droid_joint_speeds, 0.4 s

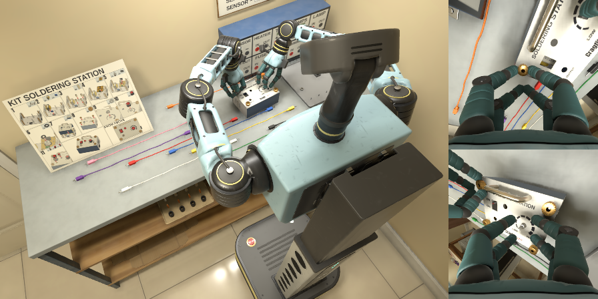R joints 74 39 -78 73 107 -80 103, 530 -140 93, -14 48 -87, 25 -83 -50, 23, tips 19 -19 131, 19 20 131, -19 20 131, -19 -19 131. L joints 91 0 -105 50 -77 79 -104, 554 -7 86, -3 -4 -100, -88 -46 4, 12, tips 19 14 131, 19 -15 131, -19 -5 131, -19 7 131. Torso joints 668. Base. Camera -211 353 963, 51 -20 -84, -43 -90 -5

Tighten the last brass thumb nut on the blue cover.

[0.00, 0.00, 0.00, 0.00, 0.00, 0.00, 0.00, 0.62, 0.000, 0.000, 0.000, 0.000, 0.000, 0.000, 0.000, 0.000, 0.000, 0.000, 0.000, 0.000, 0.01, 0.00, -0.04, 0.01, -0.04, -0.09, -1.20, 0.87, 0.000, 0.024, 0.007, 0.000, -0.036, 0.012, 0.000, -0.034, 0.015, 0.000, 0.034, 0.013, 0.003, 0.000, 0.000, 0.000]
